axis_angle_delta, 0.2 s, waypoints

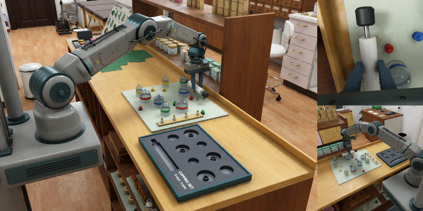R 717 255 68, 4 0 -100, -100 0 -4, 26. Base. Camera 34 -975 649, 33 84 -44, 93 -38 -2

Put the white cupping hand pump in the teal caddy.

position: -1.5 -1.9 3.5; rotation: 0.16 0.98 -0.13 0.1; gripper: 0.0
base: 0.0 0.0 0.0
